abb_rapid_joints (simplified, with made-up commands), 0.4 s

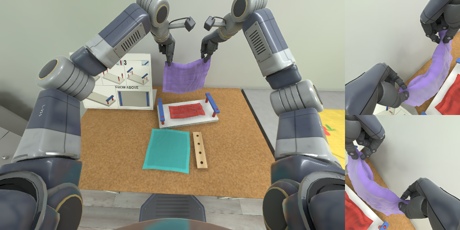R joints 25 92 -52 60 66 -87 6, 653 -157 1105, 0 0 -100, 92 38 0, 0, tips 14 48 122, 16 63 125, 7 45 63, -10 43 56, -22 42 51. L joints 10 101 -69 59 67 -83 35, 639 13 1104, 0 0 -100, -98 21 0, 0, tips 15 -37 124, 17 -54 125, 7 -45 62, -10 -43 56, -22 -42 51. Torso joints 521. Base. Head 0 52. Camera 110 -1 1375, 62 0 -79, 0 -100 0
T_ROB_R: MoveAbsJ [25.2,92.3,-51.7,60.1,66.1,-86.9,6.1], v10, fine, tool0;
T_ROB_R: g_MoveTo 0.0;
T_ROB_R: Set_thumb [13.9,47.8,122.1];
T_ROB_R: Set_index [15.7,62.9,124.8];
T_ROB_R: Set_middle [6.6,44.8,62.8];
T_ROB_R: Set_ring [-9.8,42.6,55.8];
T_ROB_R: Set_little [-22.0,41.9,50.6];
T_ROB_L: MoveAbsJ [9.7,101.1,-68.9,58.7,66.6,-83.4,35.0], v10, fine, tool0;
T_ROB_L: g_MoveTo 0.0;
T_ROB_L: Set_thumb [15.5,-36.9,124.1];
T_ROB_L: Set_index [17.0,-54.1,125.3];
T_ROB_L: Set_middle [6.6,-44.6,62.2];
T_ROB_L: Set_ring [-9.9,-42.8,56.1];
T_ROB_L: Set_little [-22.0,-42.1,51.2];
Set_torso [521.0];
Set_base [0.0,0.0,0.0];
Set_head [0.1,51.6];

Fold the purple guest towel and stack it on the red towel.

T_ROB_R: MoveAbsJ [26.0,89.0,-52.6,62.7,64.6,-85.2,6.8], v60, fine, tool0;
T_ROB_R: Set_thumb [16.0,51.2,121.0];
T_ROB_R: Set_index [16.4,56.8,122.8];
T_ROB_R: Set_middle [6.6,44.8,62.9];
T_ROB_R: Set_ring [-9.9,42.6,55.7];
T_ROB_R: Set_little [-21.5,41.6,50.9];
T_ROB_L: MoveAbsJ [11.0,97.7,-70.4,61.8,64.8,-81.1,36.9], v80, fine, tool0;
T_ROB_L: Set_thumb [15.9,-44.1,121.5];
T_ROB_L: Set_index [18.3,-46.0,122.3];
T_ROB_L: Set_ring [-10.0,-42.3,56.0];
T_ROB_L: Set_little [-21.4,-41.2,51.8];
Set_base [0.0,-0.1,0.0];
